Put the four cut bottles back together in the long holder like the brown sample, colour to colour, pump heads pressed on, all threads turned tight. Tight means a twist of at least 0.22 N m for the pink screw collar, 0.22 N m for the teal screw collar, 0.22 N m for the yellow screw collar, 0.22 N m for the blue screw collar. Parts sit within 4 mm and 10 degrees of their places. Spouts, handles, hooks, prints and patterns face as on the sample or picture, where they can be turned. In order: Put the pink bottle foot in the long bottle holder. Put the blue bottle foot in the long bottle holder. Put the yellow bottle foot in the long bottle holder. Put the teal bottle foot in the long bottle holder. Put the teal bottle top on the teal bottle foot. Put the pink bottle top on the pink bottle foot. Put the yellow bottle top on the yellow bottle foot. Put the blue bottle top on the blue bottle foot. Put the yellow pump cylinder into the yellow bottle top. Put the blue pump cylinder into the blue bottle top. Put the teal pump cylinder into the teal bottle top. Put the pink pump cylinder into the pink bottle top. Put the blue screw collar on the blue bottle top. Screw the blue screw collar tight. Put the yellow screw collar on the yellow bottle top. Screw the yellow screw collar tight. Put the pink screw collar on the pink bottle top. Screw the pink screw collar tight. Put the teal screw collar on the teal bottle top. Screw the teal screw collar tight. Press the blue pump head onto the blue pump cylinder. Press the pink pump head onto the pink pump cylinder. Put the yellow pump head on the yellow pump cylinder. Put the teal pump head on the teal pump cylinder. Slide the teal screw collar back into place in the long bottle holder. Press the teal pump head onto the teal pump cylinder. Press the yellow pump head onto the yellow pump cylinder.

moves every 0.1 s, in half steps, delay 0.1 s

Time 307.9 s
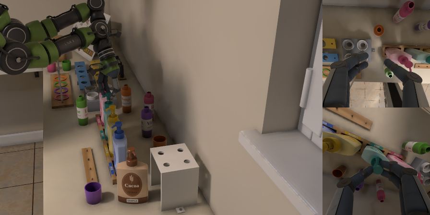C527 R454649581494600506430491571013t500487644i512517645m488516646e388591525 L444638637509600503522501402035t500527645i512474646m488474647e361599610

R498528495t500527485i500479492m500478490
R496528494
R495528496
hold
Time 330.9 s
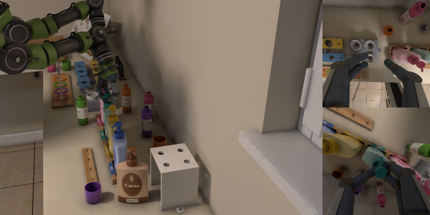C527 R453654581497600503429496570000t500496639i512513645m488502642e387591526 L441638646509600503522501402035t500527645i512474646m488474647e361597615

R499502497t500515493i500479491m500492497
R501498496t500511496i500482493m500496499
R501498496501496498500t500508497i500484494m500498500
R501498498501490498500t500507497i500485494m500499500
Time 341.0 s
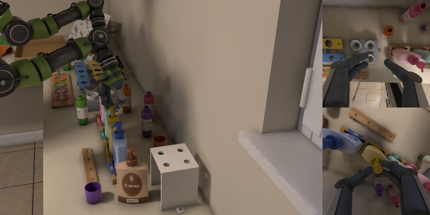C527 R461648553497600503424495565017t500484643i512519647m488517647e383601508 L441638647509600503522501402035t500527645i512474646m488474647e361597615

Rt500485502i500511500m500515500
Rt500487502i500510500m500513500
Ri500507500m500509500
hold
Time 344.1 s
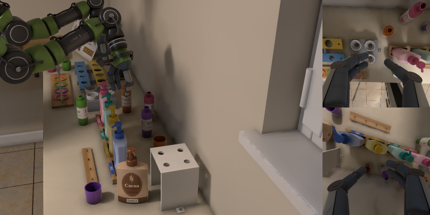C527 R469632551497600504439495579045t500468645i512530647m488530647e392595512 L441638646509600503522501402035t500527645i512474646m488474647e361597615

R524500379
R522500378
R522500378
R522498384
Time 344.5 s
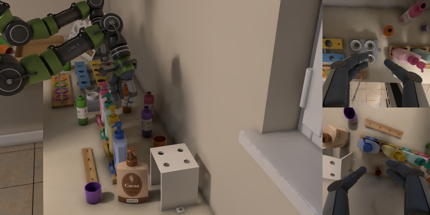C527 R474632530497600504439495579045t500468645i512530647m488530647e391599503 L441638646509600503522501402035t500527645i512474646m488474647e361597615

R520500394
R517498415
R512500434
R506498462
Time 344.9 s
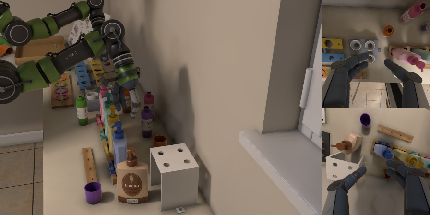C527 R477632516497600504439495579045t500468645i512530647m488530647e391601497 L441638646509600503522501402035t500527645i512474646m488474647e361597615

R501498481
hold
hold
hold
R493502514500502500500t500508500i500491500m500491500
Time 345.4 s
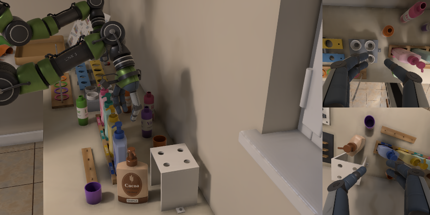C527 R478632512497600503439496579045t500468645i512530647m488530647e390601496 L441638646509600503522501402035t500527645i512474646m488474647e361597615

R485502529500504500500t500511500i500488500m500488500
R477504551500506500500t500511500i500488500m500488500
R469506565500508500500t500511500i500487500m500487500
R464508580500508500500t500503499i500497499m500497499
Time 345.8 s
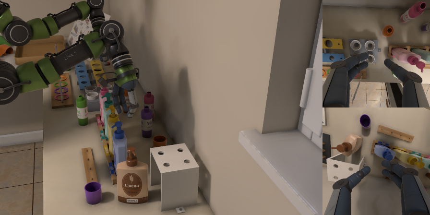C527 R475633518497600503441496581022t500479645i512519647m488519647e390601497 L441638646509600503522501402035t500527645i512474646m488474647e361597615

R459510592500510500500t500516494i500487495m500487495
R456510601500510500500t500504501i500496500m500496500
R455510603500512500500t500501502
R457510599500510500500t500500501i500499500m500499500
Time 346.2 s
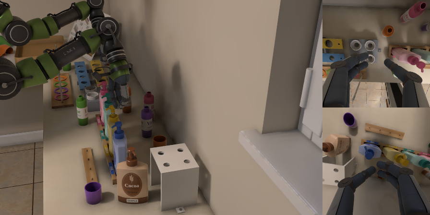C527 R468635536498600503447496585005t500488645i512510646m488510646e388600505 L441638646509600503522501402035t500527645i512474646m488474647e361597615

R459510593502510501500t500518491i500485494m500485494
R465518577t500500501i500501501m500501501
R472526558502504501500i500505502m500505502
R483532534
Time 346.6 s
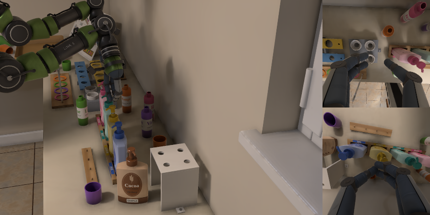C527 R462638551498600503451496587000t500491644i512508646m488508646e387598511 L441638647509600503522501402035t500527645i512474646m488474647e361597615

R490530515
R496520505
R498510499
R499502497
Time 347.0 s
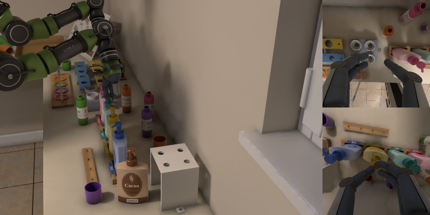C527 R461642553498600504451496587006t500488646i512511646m488511646e387598512 L441638647509600503522501402035t500527645i512474646m488474647e361597615

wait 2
R498504495
R496508494
R496512494
R495514496
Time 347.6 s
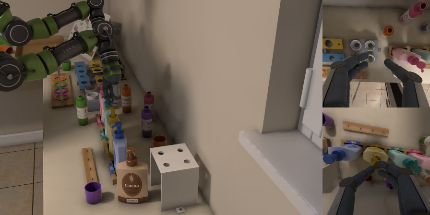C527 R461643553498600504451495587006t500488646i512511646m488511646e387598511 L441638647509600503522501402035t500527645i512474646m488474647e361597615

R497516497
R495522496
R496526494
R496528494t500500499m500501501
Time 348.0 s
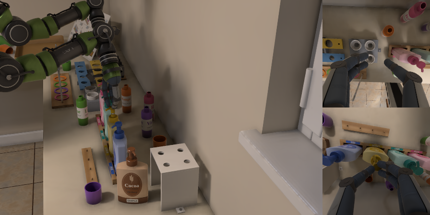C527 R460645553498600504451495587005t500488646i512510646m488510646e386599511 L441638646510600503522501402035t500527645i512474646m488474647e361597615

R496532494t500500499i500501501
R496536494i500501502m500502502
R495540492t500502499i500502502
R495544492497500501500t500506498i500500501m500500501
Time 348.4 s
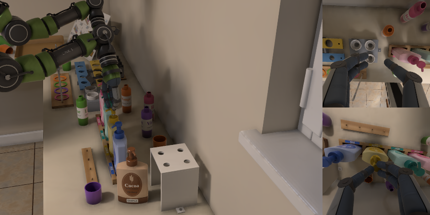C527 R460646553499600505451495587006t500486645i512509645m488509645e386599511 L440638646510599503522501402035t500527645i512474646m488474647e361597615

hold
R495544492i500500501m500500501
R495544492
hold
hold
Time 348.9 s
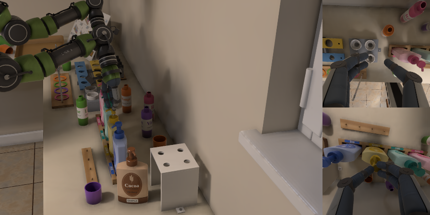C527 R460646553499600505451495587006t500487645i512509643m488509644e386599511 L440638646510599503522501402035t500527645i512474646m488474647e361597615

R495544490
R496542488
R496536488
R495528490
R496518492
R498510495
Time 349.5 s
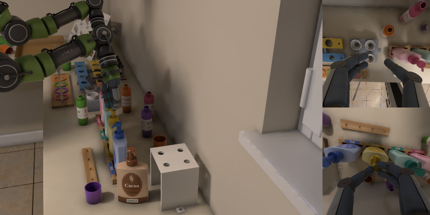C527 R460646553499600505451495587006t500487645i512510644m488510644e386599511 L440638647510599503522501402035t500527645i512474646m488474647e361597615

R497504497
R497500497
R495500496
hold
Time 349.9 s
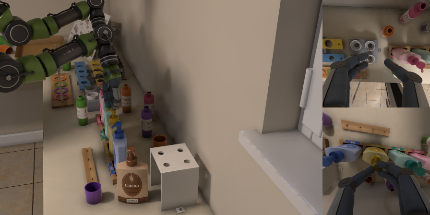C527 R461646553498600504451495587005t500489644i512510645m488510645e386599511 L441638646509600503522501402035t500527645i512474646m488474647e361597615

hold
R497504497
Rt500504499i500498500m500497500
R499504497i500498499m500497499
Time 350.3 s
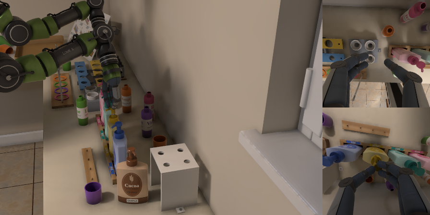C527 R460645553498600504451496587004t500490644i512510645m488510645e386599511 L441638647509600503522501402035t500527645i512474646m488474647e361597615

R497498497t500499500i500502500m500502500
R497492497t500489501i500510501m500510501
R497488497500494500500t500483501i500515501m500516501
R499488497500484500500t500485501i500513501
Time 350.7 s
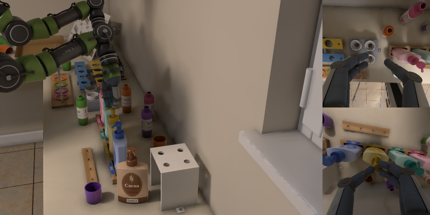C527 R460644553498600504450496587020t500481645i512518646m488518646e386599511 L441638647509600503522501402035t500527645i512474646m488474647e361597615

R499492497500474500500
R500496500500466500500
R500500500500464500500
R500504500500462500500
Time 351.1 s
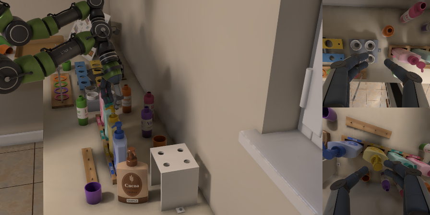C527 R461643553497600503436496577035t500473645i512525646m488526646e385600510 L441638647509600503522501402035t500527645i512474646m488474647e361597615

R501510498501470498500
R499514497503480499500
R499516497502490501500
R499514497
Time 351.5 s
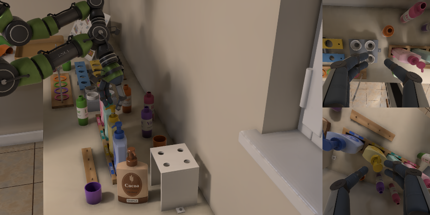C527 R461645553497600503426496567036t500473645i512525646m488526646e383601509 L441638647509600503522501402035t500527645i512474646m488474647e361597615

hold
hold
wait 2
R498496499t500508500i500492500m500492500 L501498485496498499500
R498496499499500497500t500512500i500488500m500489500 L505498470494496498500
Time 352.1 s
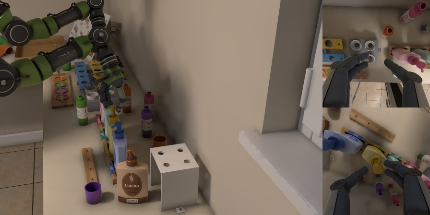C527 R461647553496600503425495566036t500473645i512525646m488526646e383601508 L441638647509600503522501402035t500527645i512474646m488474647e361597615

Rt500512500i500488500m500489500 L510498455489494496500
R498498499t500502500i500498500m500499500 L511498447486492497500
Rt500505497i500497498m500496498 L514498441484490496500
Rt500511495i500493497m500492497 L514498439484490496500
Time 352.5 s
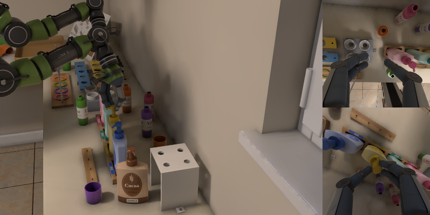C527 R461646553497600503425496566018t500482646i512516647m488518647e383601509 L443638641511599498525495403035t500527645i512474646m488474647e360598613

R499498497t500514494i500490496m500489496 L514500439485490494500
Rt500512495 L514500441485490494500
Rt500512495i500490496m500488496 L513498447487492495500
R499498497502498501500 L510498457489494496500
